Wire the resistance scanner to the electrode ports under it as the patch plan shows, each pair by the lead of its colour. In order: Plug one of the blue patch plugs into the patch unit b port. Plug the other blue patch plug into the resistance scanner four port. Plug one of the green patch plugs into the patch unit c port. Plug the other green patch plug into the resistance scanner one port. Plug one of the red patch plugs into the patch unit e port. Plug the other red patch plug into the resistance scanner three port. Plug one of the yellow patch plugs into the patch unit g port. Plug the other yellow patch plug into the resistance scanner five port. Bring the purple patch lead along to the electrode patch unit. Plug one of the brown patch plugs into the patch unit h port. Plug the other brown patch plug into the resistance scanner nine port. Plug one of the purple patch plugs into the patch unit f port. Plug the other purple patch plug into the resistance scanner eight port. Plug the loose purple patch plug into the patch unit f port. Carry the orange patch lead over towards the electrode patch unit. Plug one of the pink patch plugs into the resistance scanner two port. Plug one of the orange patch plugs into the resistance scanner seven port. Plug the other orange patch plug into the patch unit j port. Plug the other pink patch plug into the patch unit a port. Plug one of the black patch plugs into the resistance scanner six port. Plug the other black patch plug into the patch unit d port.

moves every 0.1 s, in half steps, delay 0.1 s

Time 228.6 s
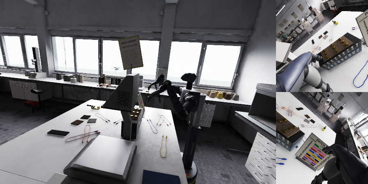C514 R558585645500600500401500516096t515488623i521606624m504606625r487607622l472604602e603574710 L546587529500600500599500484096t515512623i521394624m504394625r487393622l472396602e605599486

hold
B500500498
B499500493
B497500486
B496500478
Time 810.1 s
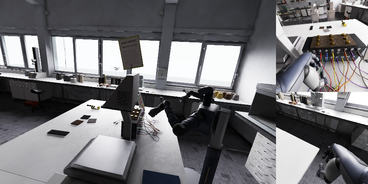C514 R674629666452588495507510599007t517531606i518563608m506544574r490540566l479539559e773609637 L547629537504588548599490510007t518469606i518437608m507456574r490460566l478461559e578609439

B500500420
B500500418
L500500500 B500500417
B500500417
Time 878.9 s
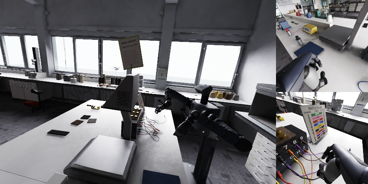C514 R564641579454588492490504599007t517532606i518563608m506543574r490540565l479539559e608579626 L581629454470588537565490576007t518469606i518437608m507456574r490460566l478461559e672609406

R537474616498474498500
R537476616498474498500
R535476618498474498500
R535476618498474498500e637554613
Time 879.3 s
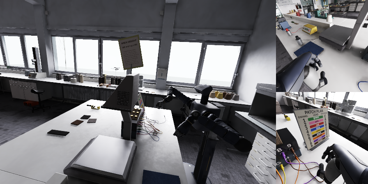C514 R572636604457588481470506595007t517532606i518563608m506543574r490540566l478539560e629581658 L581629454470588537565490576007t518469606i518437608m507456574r490460566l478461559e672609405

R537476616496470498500e649576597
R537476612496462498500e654598579
R533480592496462498500
R524486564498466498500
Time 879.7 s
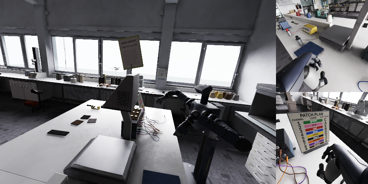C514 R580630628464588468447509584007t517532606i518563608m506543574r490540566l478539560e661597679 L581629455470588537565490576007t518469606i518437608m507456574r490460566l478461559e672609405

R512492534500478500500
R502498512500490500500
hold
hold
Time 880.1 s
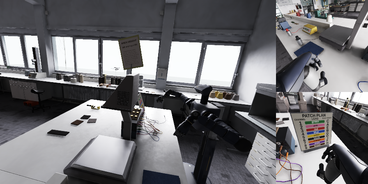C514 R582629635470588463436510576007t517532606i518563608m506543574r490540566l478539560e673608683 L581629454470588537565490576007t518469606i518437608m507456574r490460566l478461559e672609406

hold
B500500496
B500500485
B500500472
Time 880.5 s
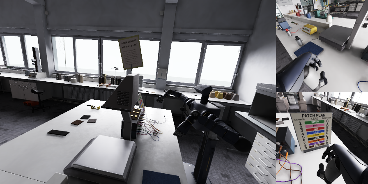C514 R583629635469588463437510577007t517532606i518563608m506543574r490540566l478539560e673608683 L581629455470588537565490575007t518469606i518437608m507456574r490460566l478461559e671609406

R502500502 L498500502 B500500459
B500500448
R502500504 L500500504 B500500439
L500500504 B500500432
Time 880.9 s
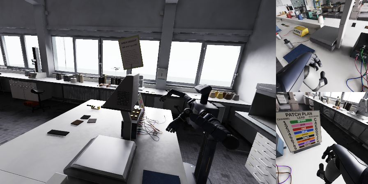C514 R596629650465588468448510585007t517532606i518563608m506543574r490540566l478539560e690609684 L570629472475588541575490566007t518469606i518437608m507456574r490460566l478461559e655609409

R502500502500502500500 B500500427
B500500425
B500500425
B500500427
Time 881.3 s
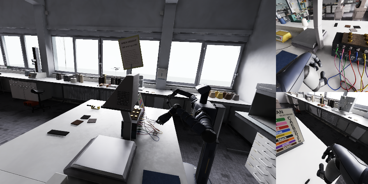C514 R622629670458588477468510594007t517532606i518563608m506543574r490540566l478539560e720609683 L557629502485588545587490548007t518469606i518437608m507456574r490460566l478461559e627609422

B500500432
B500500440
R499498498 B500500449
B500500459
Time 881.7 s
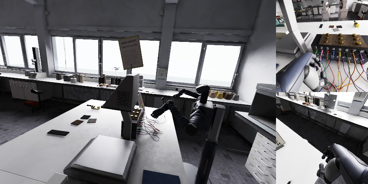C514 R649629682455588485487510599007t517532606i518563608m506543574r490540566l478539560e748609675 L551629530494588547595490530007t518469606i518437608m507456574r490460566l478461559e603609439

R497500499 L501500497 B500500472
R497500500 L499500496 B500500485
R496500498500498500500
hold
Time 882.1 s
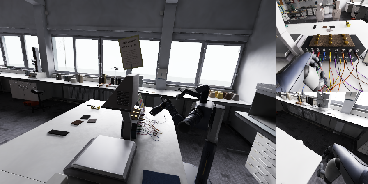C514 R659629685454588488495510599007t517532606i518563608m506543574r490540566l478539560e760608670 L551629541498588548597490523007t518469606i518437608m507456574r490460566l478461559e594609447

hold
hold
hold
L514508519499504506500
L528518541497510510500
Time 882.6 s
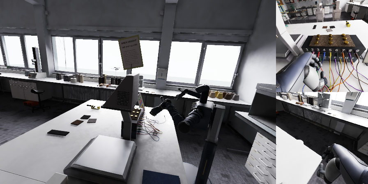C514 R658629685454588488494510599007t517532606i518563608m506543574r490540566l478539560e760608670 L551629540498588548597490523007t518469606i518437608m507456574r490460566l478461559e594609447

L543528565497514512500
L553534585497514512500
L553534598499512508500
L549532603501510504500e436456592
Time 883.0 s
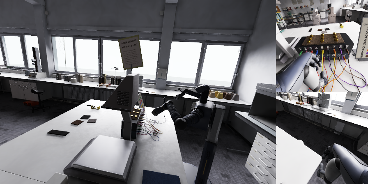C514 R658629685454588488494510599007t517532606i518563608m506543574r490540566l478539560e760608670 L559635553494589546599499514007t518469606i518437608m507456574r490460566l478461559e588605454

L552532601500508500500e440454607
L560530597502508499500e447462617
L570530590502508499500e456472622
L575530584500508500500e466478628
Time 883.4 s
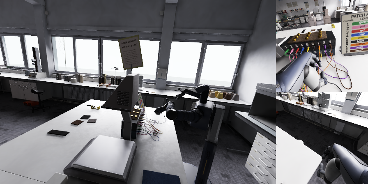C514 R658629685454588488494510599007t517532606i518563608m506543574r490540566l478539560e760608670 L571642575496588547600500508007t518469606i518437608m507456574r490460566l478461559e574596478

L572530583500508500500e475486631
L565530587500508500500e486494632
L561530592500508500500e496502632
L559530593500508500500e507508630
